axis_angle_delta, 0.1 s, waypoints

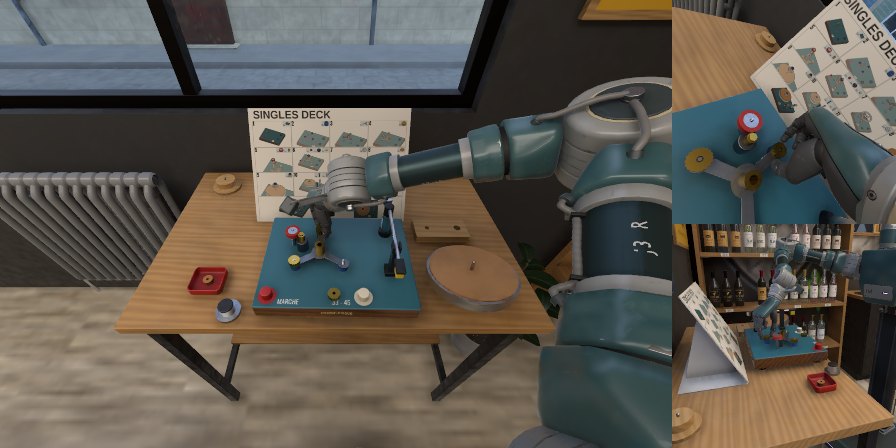R 568 -105 883, -1 -1 -100, 98 18 -1, 18, tips 15 24 124, 15 70 126, 6 43 74, -10 40 66, -21 39 60. Base. Camera 132 -24 1345, 68 -18 -71, -26 -97 0

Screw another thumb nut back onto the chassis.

position: 0.0 0.0 0.0; rotation: 0.42 0.12 -0.90 0.6; gripper: 1.8; thumb: 0.0 0.2 0.0; index: 0.0 -0.3 -0.1; middle: 0.0 0.0 -0.1; ring: 0.0 0.0 0.0; little: 0.0 0.0 0.0
base: 0.0 0.0 0.0
